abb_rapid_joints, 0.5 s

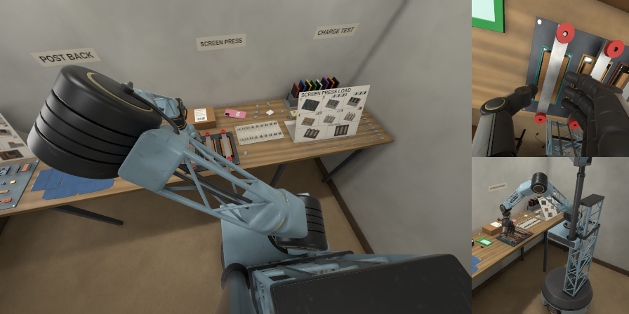R joints -76 45 -51 110 45 48 75, 554 375 79, 1 -3 -100, 27 -96 3, 48, tips 0 -36 176, 30 34 178, 0 35 178, -30 35 178. Torso joints 489. Base. Camera 8 195 806, 52 -7 -85, -14 -99 0
MoveAbsJ [-75.5,45.4,-50.6,109.8,45.2,47.7,75.1], vmax, fine, tool0;
g_MoveTo 47.7;
Set_thumb [0.0,-36.4,175.8];
Set_index [30.3,34.3,178.0];
Set_middle [0.0,34.6,177.9];
Set_ring [-30.3,34.8,177.8];
Set_torso [489.3];
Set_base [0.0,0.0,0.0];

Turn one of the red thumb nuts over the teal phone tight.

MoveAbsJ [-67.2,38.2,-38.1,111.1,33.7,41.2,28.6], vmax, fine, tool0;
g_MoveTo 36.9;
Set_thumb [0.0,-30.1,175.1];
Set_index [30.3,29.6,178.0];
Set_middle [0.0,30.7,177.9];
Set_ring [-30.3,30.5,177.7];
Set_base [0.2,0.0,0.0];
